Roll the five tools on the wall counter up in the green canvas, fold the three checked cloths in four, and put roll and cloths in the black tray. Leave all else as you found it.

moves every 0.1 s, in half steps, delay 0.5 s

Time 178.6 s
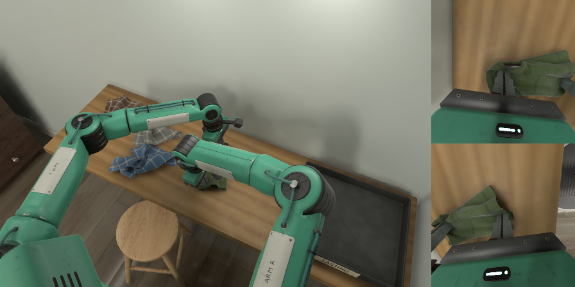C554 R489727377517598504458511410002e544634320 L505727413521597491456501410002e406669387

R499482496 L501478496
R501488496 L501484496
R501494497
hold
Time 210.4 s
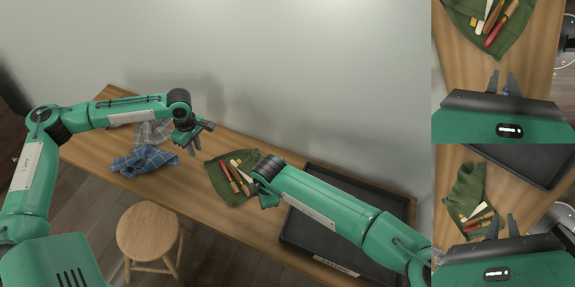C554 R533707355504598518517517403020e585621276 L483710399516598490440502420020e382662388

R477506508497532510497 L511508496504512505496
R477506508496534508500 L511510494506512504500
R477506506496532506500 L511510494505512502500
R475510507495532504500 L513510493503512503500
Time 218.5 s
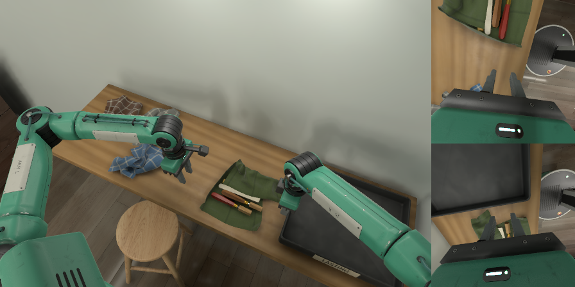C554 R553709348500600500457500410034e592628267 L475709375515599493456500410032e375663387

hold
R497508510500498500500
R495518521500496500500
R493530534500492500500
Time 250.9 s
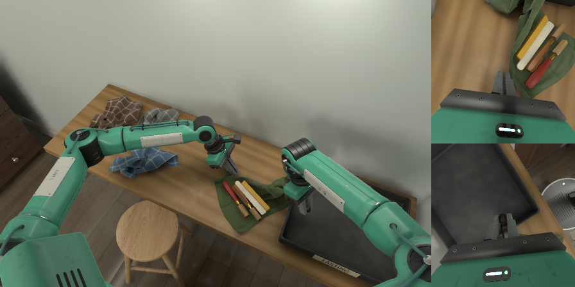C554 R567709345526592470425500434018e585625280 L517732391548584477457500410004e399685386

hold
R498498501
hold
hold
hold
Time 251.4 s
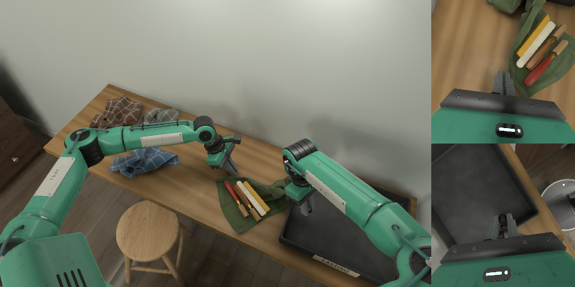C554 R568709345526592470425500434018e585624279 L517732391548584477457500410004e399685386

L496496499504504501505
L496486499506508500511
R497498499 L499472498508512499500
L501462497508514499508
L502464495511514500500
L504472494511514500500
L506480494506510500500
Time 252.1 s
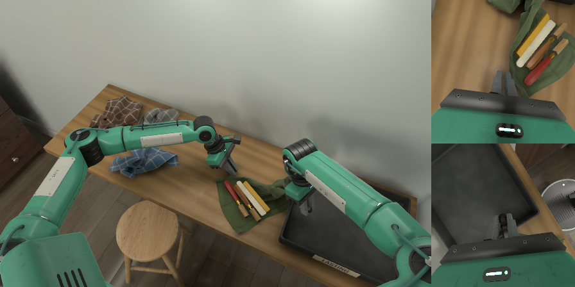C554 R568709345526592470425500434018e585624279 L517731391548585477455501411015e399685386

L510484492502506499503
L516490486
L524492477e527490499
L532492470e533492497
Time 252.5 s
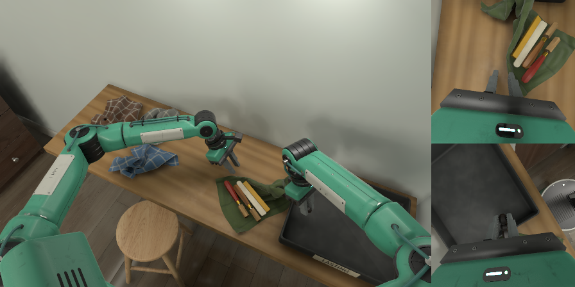C554 R567709345526592470425500434018e585624279 L517725391546586478447507416023e400682386

L539492465502500499503e539496495
L544494461
L547494458
L545496459
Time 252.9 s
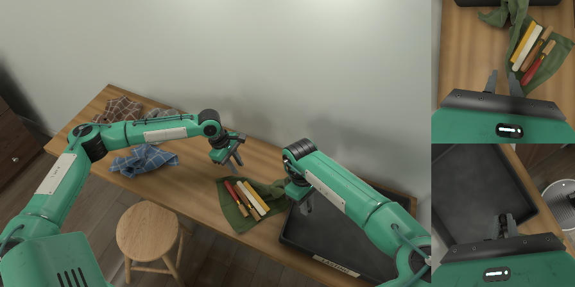C554 R567709345526592470425500434018e585624279 L520722389545586478443508418026e403680387

L541496460
L533496467
L522498478
L511498488
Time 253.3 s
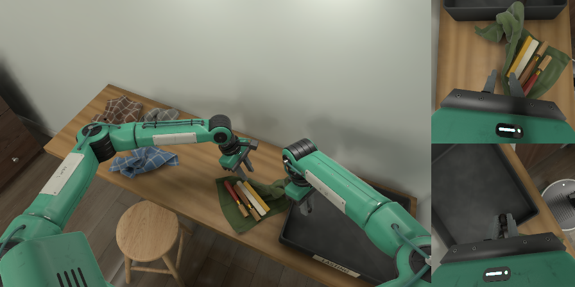C554 R567709345526592470425500434018e585624279 L529721382545587478443509418029e410678386

hold
hold
hold
L499502498
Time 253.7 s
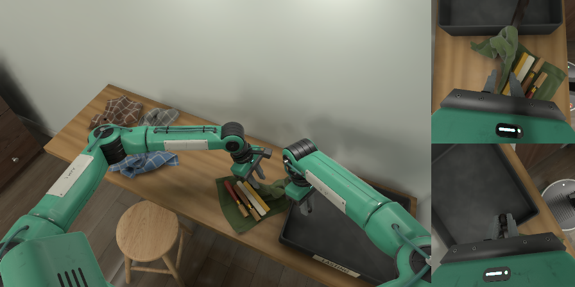C554 R568709345526592470425500434018e585624280 L537721374545587478443509418029e419678384

L501508496
L504514494e508502497
L506518494
L506518492
L506520492
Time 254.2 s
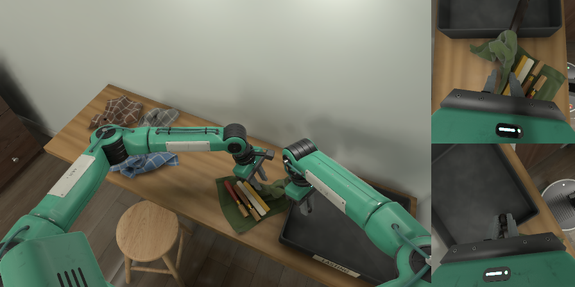C554 R568709345526592470425500434018e585624279 L538721374545587478443509418029e420679383

L504518494
L502516495
L502512495
L501506496
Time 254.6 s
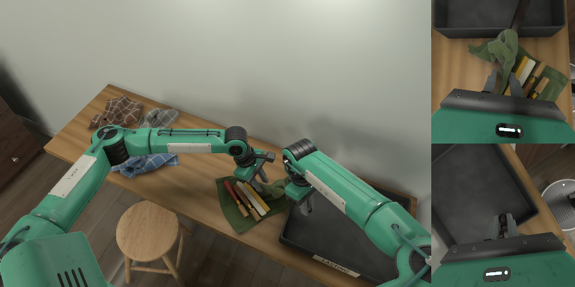C554 R568709345526592470425500434018e585624279 L540724373545587478443509418029e421679383

L499502498
hold
hold
hold
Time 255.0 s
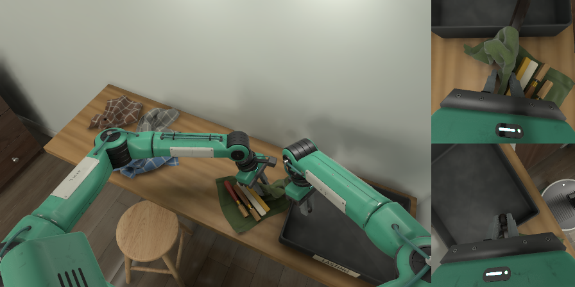C554 R568709345526592470425500434018e585624279 L541728372545587478443509418029e423682382

L497498499500500500495
hold
L497498499500500500496
hold
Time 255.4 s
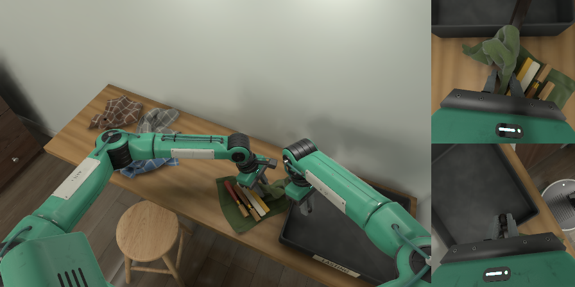C554 R568709345526592470425500434018e585624279 L542729371545587478443509418029e423682382

hold
hold
L497496499500500500495
hold
L497498497499498498495
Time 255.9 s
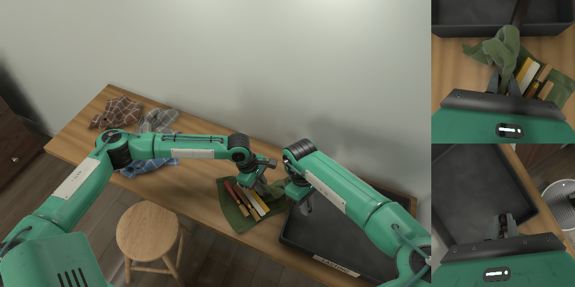C554 R568709345526592470425500434018e585624279 L541729371545587478443509418020e423682382

hold
L497498499500500500500
hold
hold
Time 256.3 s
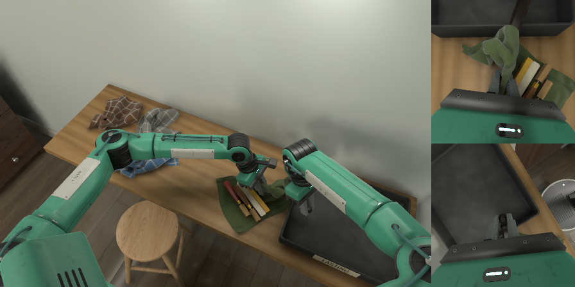C554 R568709345526592470425500434018e585624279 L541729371545587478443509418015e423682382

hold
hold
hold
hold
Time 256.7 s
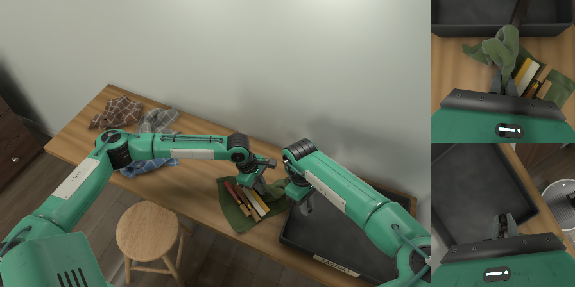C554 R568709345526592470425500434018e585624279 L541729371545586478444509418010e423682382

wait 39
L497498499500500500497
hold
L497498499500500500497
hold
hold
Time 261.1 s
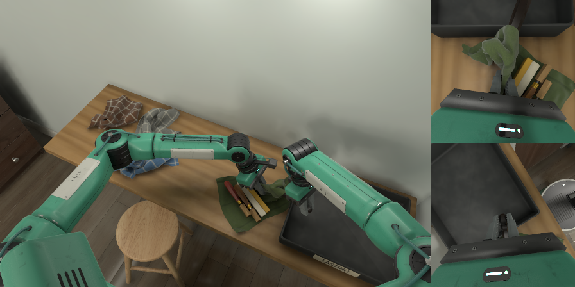C554 R568709345526592470425500434018e585624279 L541729371545586478444509418010e423682382

hold
hold
L499498498500500500504
hold
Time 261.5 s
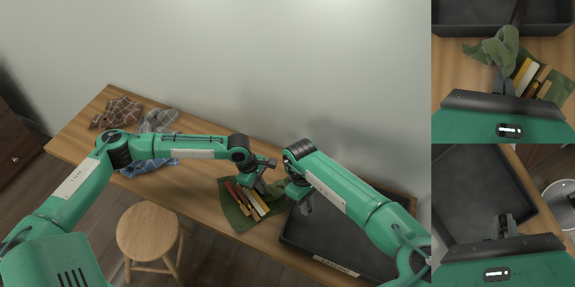C554 R568709345526592470425500434018e585624279 L541729371545587478444509418003e423682382

hold
hold
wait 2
R499498498 L496498499
R501496496 L494498500
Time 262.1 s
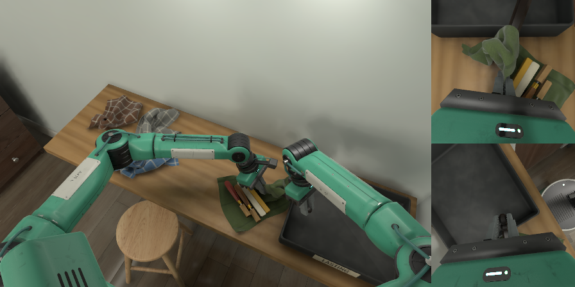C554 R568709345526592470425500434018e585624279 L542729371545587478444508418003e423682382

R502496493 L494498502
R504494492 L492498503
R504494492e507510495 L491498505
R506492492e511516494 L489498506
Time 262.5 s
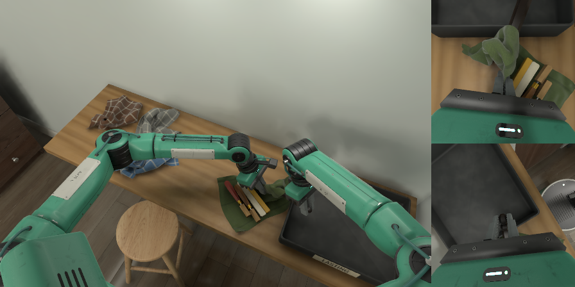C554 R568709345526592470425500434018e585624279 L542729371545587478444508418003e423682382

R506494492e513518493 L489500506
R506494492e511516494 L490502508
R506494492 L488502508
R506494492
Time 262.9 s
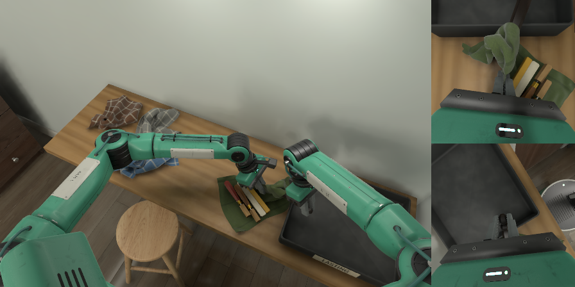C554 R568708344526592471425500434018e585624278 L541729371545587478443508418003e423682382

hold
hold
hold
R504496494 L492504507
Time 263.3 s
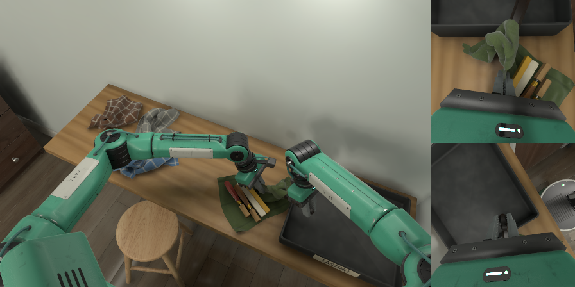C554 R569708343525592471425500434018e588627277 L541729371545586478443509418003e422682382

R503496497
R501496497 L494504506
R499498498 L493504505
R497498499 L494502502
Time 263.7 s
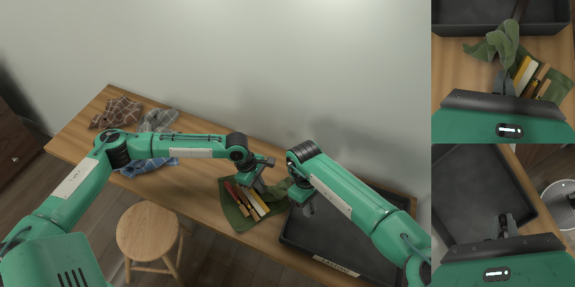C554 R569708343525592471425500434018e588627276 L540728371546586477443509418003e422682382

R497498499
L497500503
hold
L496500501
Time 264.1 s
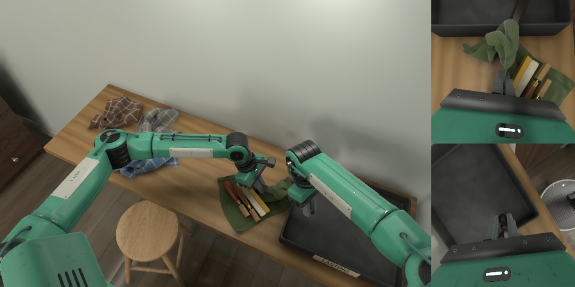C554 R569708343525592471425500434018e588627277 L541729372545586478443509418003e422682382

hold
L494500502502500499527
hold
hold
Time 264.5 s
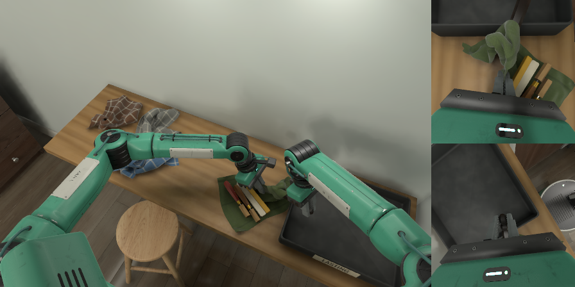C554 R568708344526592471425500434018e587628277 L541729372545586478443508418003e422682382

hold
hold
hold
hold
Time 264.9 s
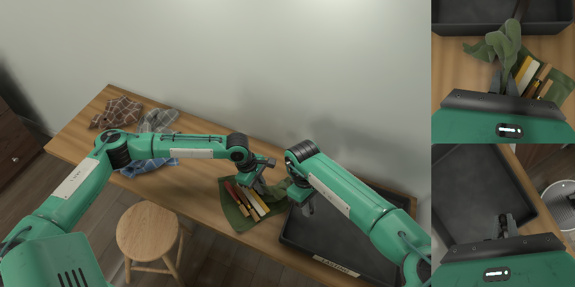C554 R569708343526592471425500434018e587628277 L540729372545587478443509418024e422682382

hold
L497490499500500500504
L497480499502502499512
L497470503502504499500
L496468506503506497508
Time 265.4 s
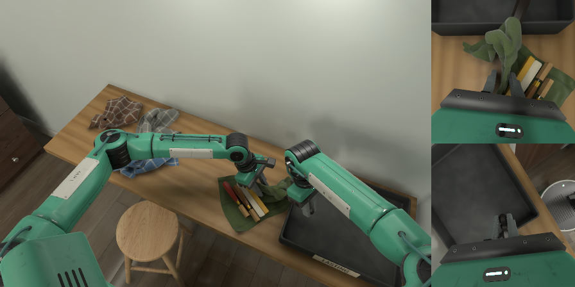C554 R569708343526592470425500434018e587628277 L540729372545587478443509418030e422682382

L495470510503506497500
L494474513501508497509
L495478515496516499500
L493482515489522500510
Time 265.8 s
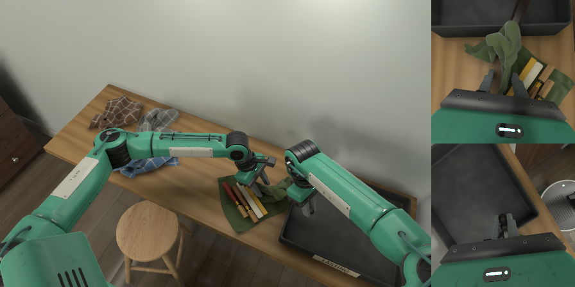C554 R569708343526592470425500434018e587628277 L540727372545587479443510419042e422681382

R498498501 L490486520485526499500
L488486527482528498508
L487488530484528497500e528502490
L489492529487524498503
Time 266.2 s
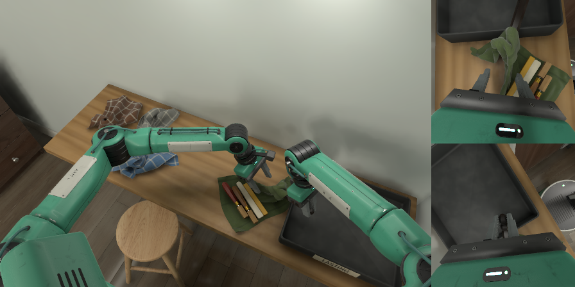C554 R569708343526592471425500434018e587628277 L540721375545586477438511422059e422679383

L490494525491516499500
L493496515494512500500
L494498508
hold
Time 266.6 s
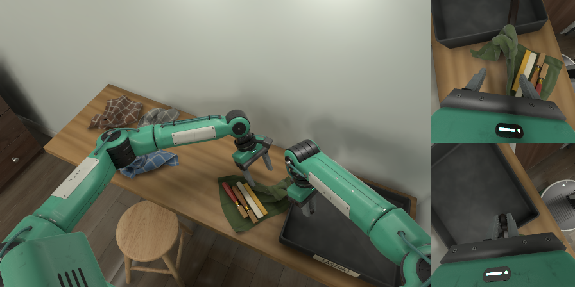C554 R569708344526592470425500434018e587628277 L538718380540582459425504435077e425681382

hold
L501498496503494501496
L506498494504486501500
L511500490508478504495
